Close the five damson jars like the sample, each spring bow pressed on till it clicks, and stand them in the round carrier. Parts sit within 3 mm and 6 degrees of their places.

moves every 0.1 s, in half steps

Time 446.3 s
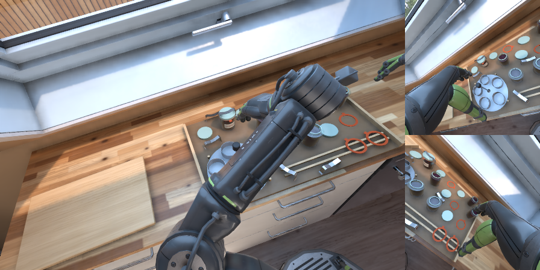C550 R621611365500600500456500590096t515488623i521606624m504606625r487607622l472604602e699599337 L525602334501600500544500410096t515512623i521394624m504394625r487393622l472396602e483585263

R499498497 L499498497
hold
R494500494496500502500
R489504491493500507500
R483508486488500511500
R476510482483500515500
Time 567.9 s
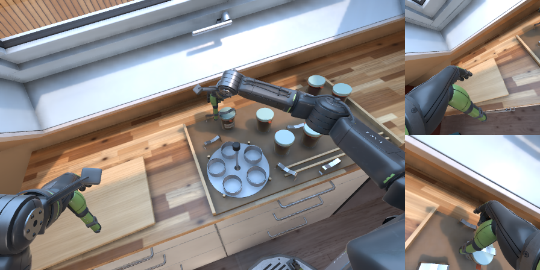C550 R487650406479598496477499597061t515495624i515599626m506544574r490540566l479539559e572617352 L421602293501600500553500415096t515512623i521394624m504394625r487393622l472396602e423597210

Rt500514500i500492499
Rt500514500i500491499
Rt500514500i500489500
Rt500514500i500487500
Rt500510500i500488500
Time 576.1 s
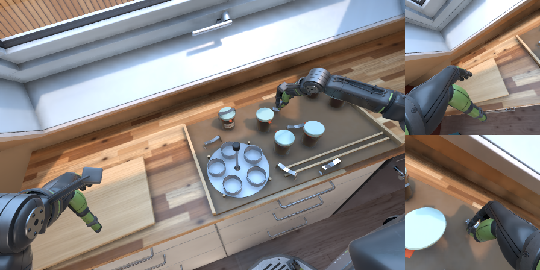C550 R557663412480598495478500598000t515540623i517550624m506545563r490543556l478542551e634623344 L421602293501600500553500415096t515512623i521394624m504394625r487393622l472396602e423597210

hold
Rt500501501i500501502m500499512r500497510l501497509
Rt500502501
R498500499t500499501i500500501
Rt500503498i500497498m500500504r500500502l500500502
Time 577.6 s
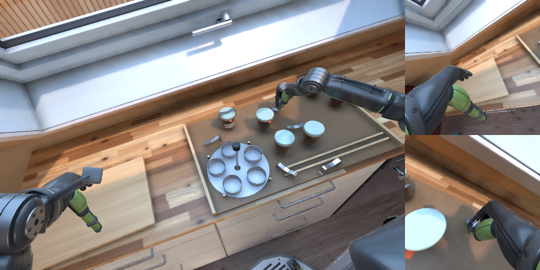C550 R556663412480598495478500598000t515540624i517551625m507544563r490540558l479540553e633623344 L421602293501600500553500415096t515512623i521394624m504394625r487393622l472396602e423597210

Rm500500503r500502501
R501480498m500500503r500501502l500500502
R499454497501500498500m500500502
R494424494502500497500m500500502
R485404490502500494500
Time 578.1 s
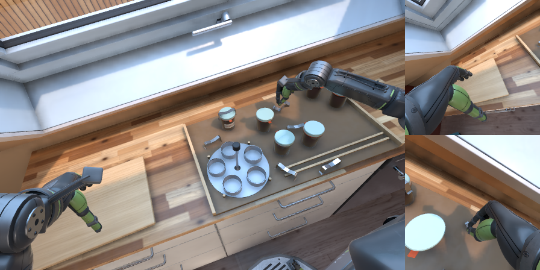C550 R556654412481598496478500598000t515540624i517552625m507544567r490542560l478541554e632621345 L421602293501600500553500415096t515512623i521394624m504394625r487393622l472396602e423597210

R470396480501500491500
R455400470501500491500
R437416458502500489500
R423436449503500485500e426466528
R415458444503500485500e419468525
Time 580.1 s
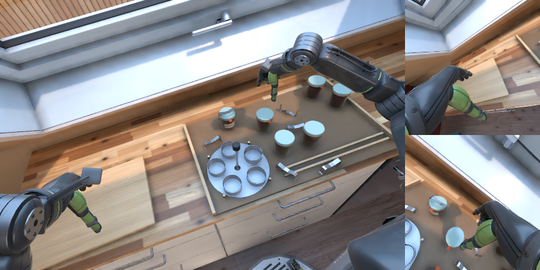C550 R541627400489599495459501591059t515497625i515597626m507544574r490540565l479539558e617612353 L421602293501600500553500415096t515512623i521394624m504394625r487393622l472396602e423597210

R589498539492468519500e576510471
R587498538491468518500l500500501e560502475
R583500538489468517500
R577508536487468516500
R567520530488470514500
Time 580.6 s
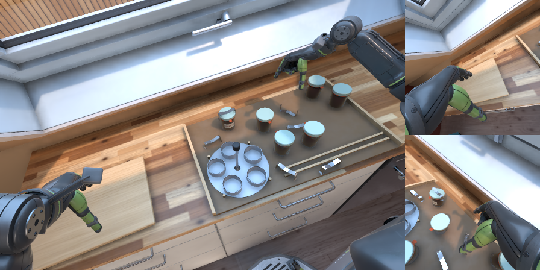C550 R562629409477595479434501575064t515493624i515601625m507544574r490540566l478539560e631614347 L421602293501600500553500415096t515512623i521394624m504394625r487393622l472396602e423597210

R554536524491474511500
R538558515493480507500
R522584507494486506500
R509600501495488504500
R503602499498490503500
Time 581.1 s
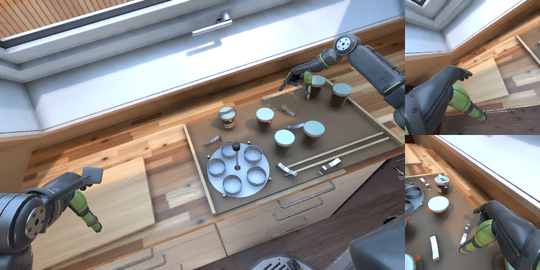C550 R569649412475592469423500563064t515493624i515601625m507544574r490540566l478539560e630621347 L421602293501600500553500415096t515512623i521394624m504394625r487393622l472396602e423597210

R501594498498490503500
R501572498496494502500
R499546497497496501500
R499518497
R501502498
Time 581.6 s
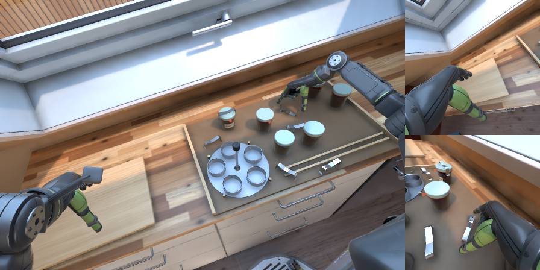C550 R569663413475591466420500560064t515493624i515601625m507544574r490540566l478539560e628628346 L421602293501600500553500415096t515512623i521394624m504394625r487393622l472396602e423597210

hold
hold
R497512498495500504500
R494524498493498507500
R497526498494498506500
R498520499496500502500
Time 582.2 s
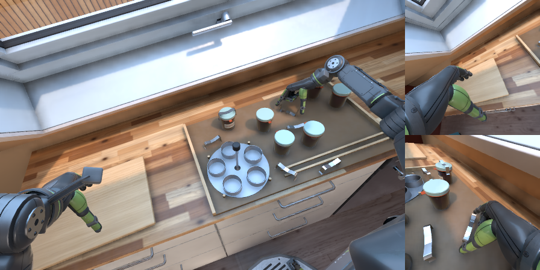C550 R568667413472588462419500559064t515493624i515601625m507544574r490540566l478539560e625629347 L421602293501600500553500415096t515512623i521394624m504394625r487393622l472396602e423597210

R499518497
R501514498
R501508498
Re499494502
hold
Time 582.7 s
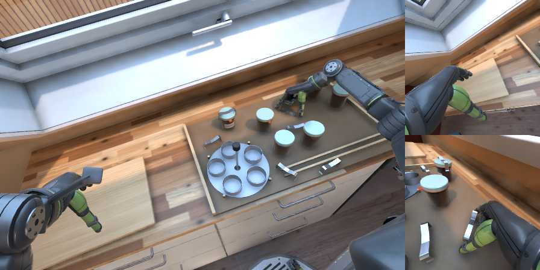C550 R568671413472588462419500559064t515493624i515601625m507544574r490540566l478539560e624630347 L421602293501600500553500415096t515512623i521394624m504394625r487393622l472396602e423597210

hold
Rt500505500i500495500
Rt500511500i500489500
Rt500511500i500489500
Rt500510500i500491500
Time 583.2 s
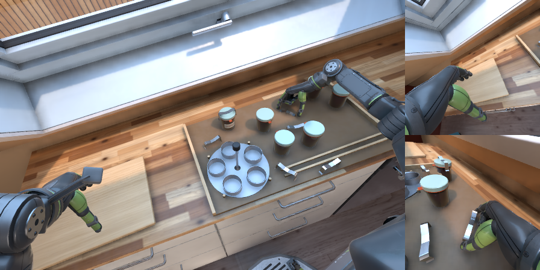C550 R568671413472588462420500559051t515502625i515591626m507544574r490540566l478539560e624630347 L421602293501600500553500415096t515512623i521394624m504394625r487393622l472396602e423597210

Ri500494501l501500499
Rt501518500i501482500m500500497r500500497l501500497
Rt501530498i502469497
Rt502532498i503469497m500500497
Rt502534496i503468495m500500497r500500497l501500497
R501488498m500500497
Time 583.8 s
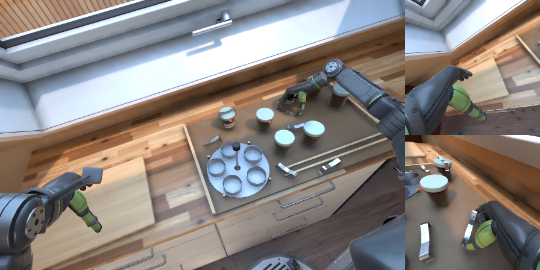C550 R568671413472588462420500559047t515504625i516588626m507544571r490540563l479539556e624630347 L421602293501600500553500415096t515512623i521394624m504394625r487393622l472396602e423597210

R502478497m500500497r500500497
R507468493503500499500m500500497r500500497l500500498
R515462488505502496500
R525466483510504492500i502467496m500500497r499501497l500501498
R531476478515508488500
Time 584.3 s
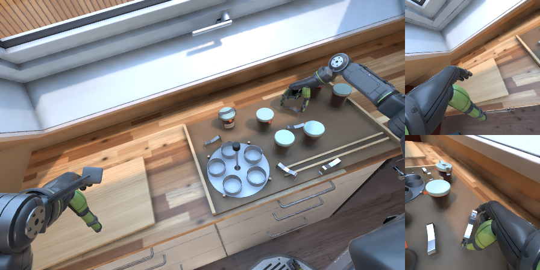C550 R572664411474590466420500561047t515504625i516589625m507544566r491540558l479539553e631627345 L421602293501600500553500415096t515512623i521394624m504394625r487393622l472396602e423597210

R529486478520510484500m500500497l500501499
R525490480524512482500
R524494478524512478500m500501498r500501499l500501499
R531494475525512476500
R536496471525512476500
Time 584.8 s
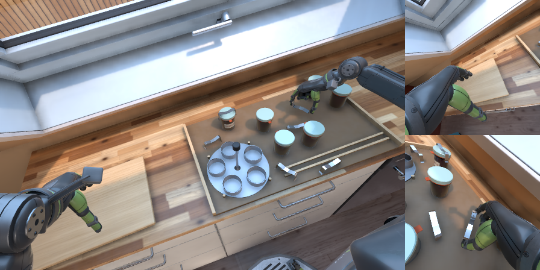C550 R580662406490599488428501569047t515504625i516589625m507545563r490541557l478541552e647621335 L421602293501600500553500415096t515512623i521394624m504394625r487393622l472396602e423597210

R540496469523514477500t503533496r500502499l500501499
R540496469523514477500
R539498470522512474500
R539498470520512473500
R539498470520512473500
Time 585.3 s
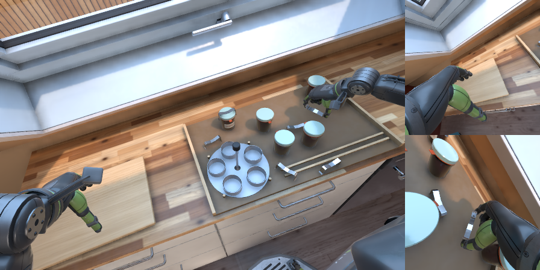C550 R591662399513599509437501578048t516504625i516589625m507545563r490543556l478542551e657612325 L421602293501600500553500415096t515512623i521394624m504394625r487393622l472396602e423597210

R539498470520512473500
R538500472520512473500
R539500473519514472500
R539500473517514471500
R536500474517512471500
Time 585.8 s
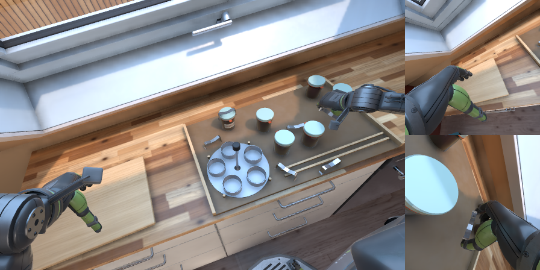C550 R603663393540589523447502585048t516504625i516589625m507545563r490543556l478542551e661607320 L421602293501600500553500415096t515512623i521394624m504394625r487393622l472396602e423597210

R533502476517512471500
R525504480517514471500
R520504484515514469500
R527508482512512474500
R530514479509508479500
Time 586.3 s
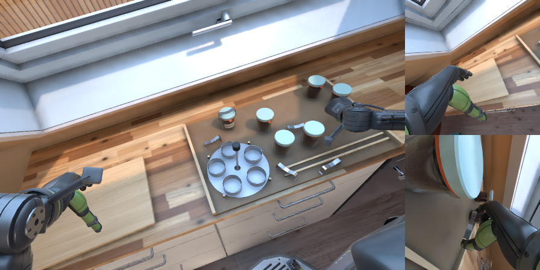C550 R611663388564571529458501591048t516504625i516589625m507545563r490543556l478542551e659610322 L421602293501600500553500415096t515512623i521394624m504394625r487393622l472396602e423597210

R527524482507506486500
R518528488504504491500
R509518494502502494500
hold
R499500497
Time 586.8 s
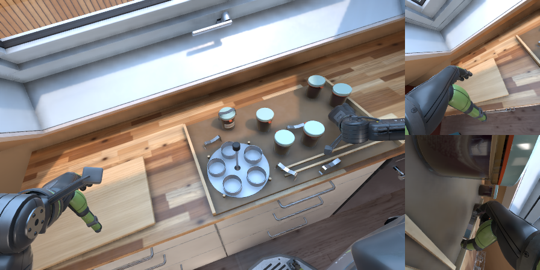C550 R615668386571565529461501592048t516504625i516589625m507545563r490543556l478542551e659611323 L421602293501600500553500415096t515512623i521394624m504394625r487393622l472396602e423597210

hold
hold
hold
R503502499
R503508499
R503512499
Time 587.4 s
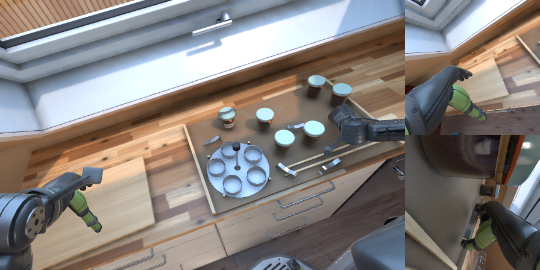C550 R616670386571565529461501592048t516504625i516589625m507545563r490543556l478542551e659612323 L421602293501600500553500415096t515512623i521394624m504394625r487393622l472396602e423597210

R504510501
R504510501
R504508498
R502504497
R501500498
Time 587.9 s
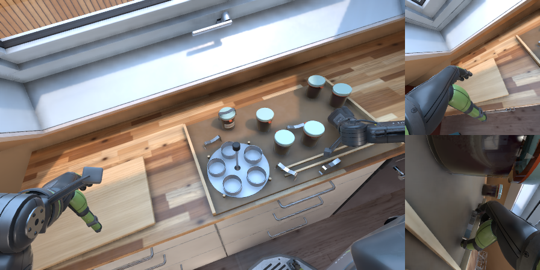C550 R616672386571565529461501592048t516504625i516589625m507545563r490543556l478542551e659612323 L421602293501600500553500415096t515512623i521394624m504394625r487393622l472396602e423597210

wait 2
Rt501525498i501475498
R501496498t500508500i500491500
R501494498t500499500i500501500
R501492498t500497500i500503500
R501490498497500508500t500496500i500505500
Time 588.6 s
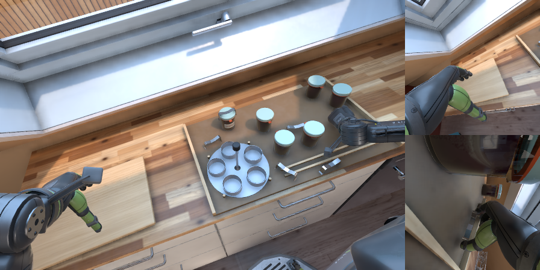C550 R616672386570565529461501592052t516501624i515591625m507545563r490543556l478542551e659612323 L421602293501600500553500415096t515512623i521394624m504394625r487393622l472396602e423597210

R501484498495500516500t500490500i500510500m500499505r500498504l500498504
R504480498490500522500i500509500m500498507r500499504l500499503
R506478499489500528500t500495500m500499508r500498507l501498506
R507478500486500532500m500500506r500500504e519458464
R506478502485498533500m500500505r500500504l500500503e518462462
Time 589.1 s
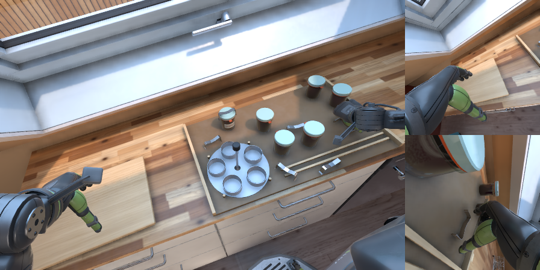C550 R617668386552583521460502592065t515493625i515601625m507544572r490541563l479539557e663602316 L421602293501600500553500415096t515512623i521394624m504394625r487393622l472396602e423597210

R504482501487498534500r500500502l500500502e514466464
R507484500487500534500r500500502l500500502e514468464
R507490500485500533500
R506490502485498533500r500499501
R506494502485498533500r500499501l501500501
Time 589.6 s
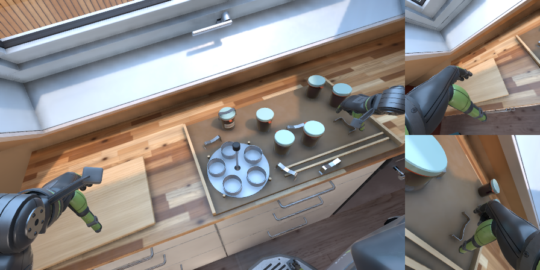C550 R617666386524597509459501591064t516493625i515601625m507543574r490541565l478539559e666595308 L421602293501600500553500415096t515512623i521394624m504394625r487393622l472396602e423597210

R507492500485500533500
R507494500486500532500r500500501
R507496500486500532500
R508496503485500533500
R506496502485500533500
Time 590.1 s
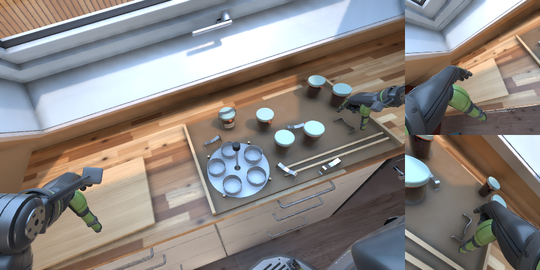C550 R618665386493600496459501591064t516493625i515601625m507543574r490540566l479539560e667592304 L421602293501600500553500415096t515512623i521394624m504394625r487393622l472396602e423597210

R504498501485500533500
R506500499486500532500
R504500501486498532500
R504498501487498530500
R503498499490500522500
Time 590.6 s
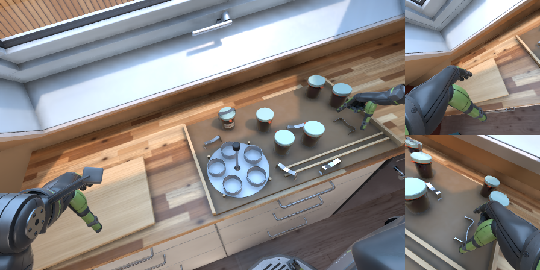C550 R618665387466593484458500591064t515493625i515601625m507543574r490540566l479539560e668598305 L421602293501600500553500415096t515512623i521394624m504394625r487393622l472396602e423597210

R501498498493500514500
hold
hold
R499498497500500500500
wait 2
R499514497497502505500
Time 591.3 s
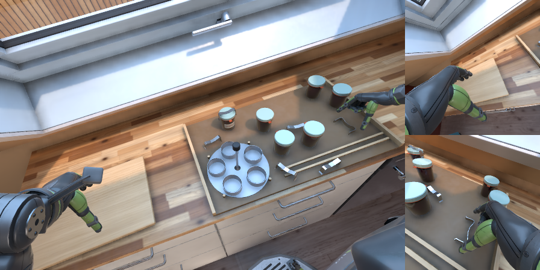C550 R618665387462590482458500591064t515493625i515601625m507543574r490540566l479539560e668600305 L421602293501600500553500415096t515512623i521394624m504394625r487393622l472396602e423597210

R498528496496502509500
R498528496497502508500
R501520498
R499518497
R499516497
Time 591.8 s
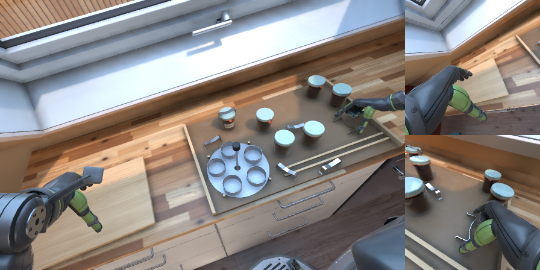C550 R618671386457588480459500591064t515493625i515601625m507543574r490540566l479539560e667602307 L421602293501600500553500415096t515512623i521394624m504394625r487393622l472396602e423597210

R499508497
R499500497500500500500
R499498497
hold
Rt500505500i500495500
Rt500511500i500489500
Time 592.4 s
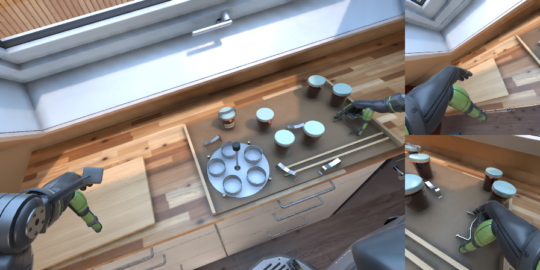C550 R618673386457588480459501591061t516494625i515598626m507543574r490540566l479539560e667602307 L421602293501600500553500415096t515512623i521394624m504394625r487393622l472396602e423597210

Ri500489500
Rt499511500i500490500
Rt499504500i500495500
Rt499505500i500495500
Rt500517500i501483500m500500498r500500498l500500498
Rt501530498i502472498m500500497r500500497
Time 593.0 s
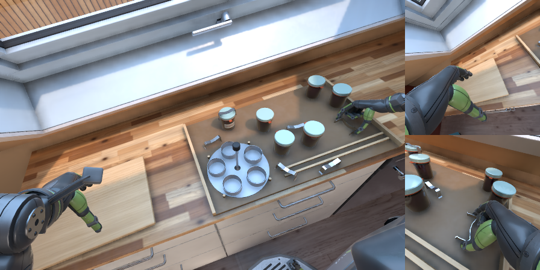C550 R618673386457588480459501591049t516502624i515588625m507543573r490540565l479540559e667602307 L421602293501600500553500415096t515512623i521394624m504394625r487393622l472396602e423597210

R498498499t501535497i502468496m500500497l500500497
R498490499t501536496i502467495m500500497r500500497
R498480499t501535496m500500497r500500497l501500498
R498468499504498493500m500500497l501501498
R497456498507494486500m500500497r500500497l501501498
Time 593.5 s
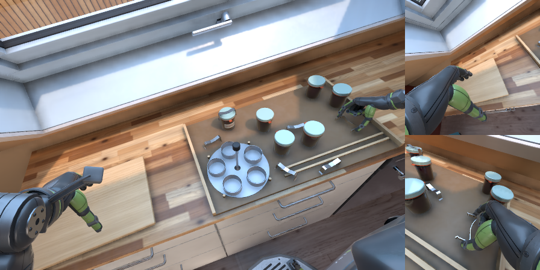C550 R617668386460590481458500591047t516503625i514588625m507543568r490540561l479540555e668601306 L421602293501600500553500415096t515512623i521394624m504394625r487393622l472396602e423597210

R497440498510490478500
R494428501513488473500m500500497r500500497l500500498
R492426504517486471500
R495428508518486469500m500500497r500501498l500500498
R495436516518488469500
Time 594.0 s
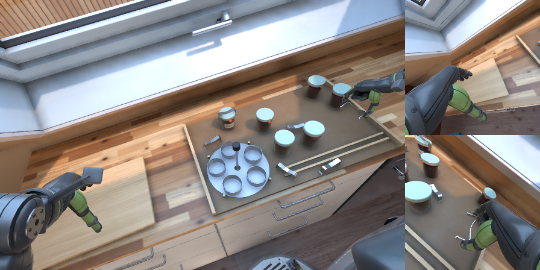C550 R618651388487599491448501585047t516504625i514588625m507544564r491541558l479540553e668596304 L421602293501600500553500415096t515512623i521394624m504394625r487393622l472396602e423597210

R494446520518488469500
R493460517520486470500m500501499r499501499l500501499
R496472514521486471500
R496480514523486472500
R496484517523486472500r500501499l500501499
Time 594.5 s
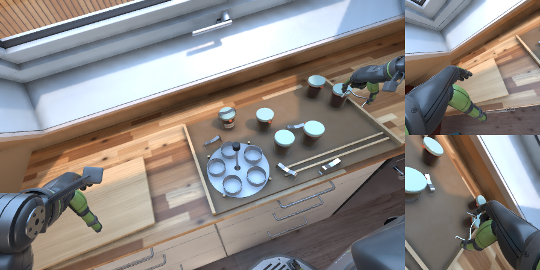C550 R618642394515598511438501578048t516504625i514588625m507544563r490542557l479541551e667595307 L421602293501600500553500415096t515512623i521394624m504394625r487393622l472396602e423597210

R495488518523486472500
R497490519523488472500
R497494519520490477500
R498496518518490480500
R500498514514492485500
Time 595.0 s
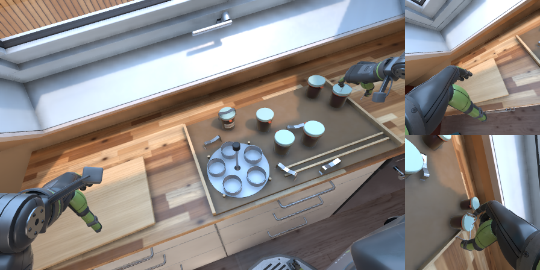C550 R618641401533589531430501571048t516504625i514588625m507544563r490543556l478542551e665596310 L421602293501600500553500415096t515512623i521394624m504394625r487393622l472396602e423597210

R500498512512494489500
R498500513516492487500
R499502516521490483500
R500502519524488478500
R500502519527488477500
